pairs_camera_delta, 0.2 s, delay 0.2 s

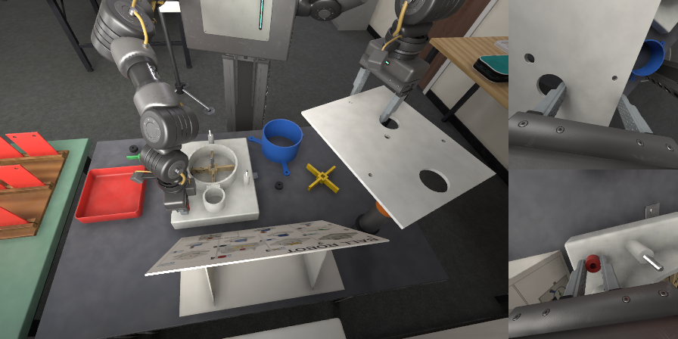R -196 102 653, -5 58 81, -15 -81 57, 24. L 262 -149 529, -5 57 82, -45 -74 49, 82. Base. Camera 667, 5 -58 -81

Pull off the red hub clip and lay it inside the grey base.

R: position x=+0 y=+0 z=+2 rotation rx=+0.1 ry=+0.0 rz=+0.0 grip=+18 | L: position x=+0 y=-1 z=-1 rotation rx=-0.8 ry=+0.1 rz=-0.1 grip=-10 | base forward=+0 left=+0 turn_left=+0.0
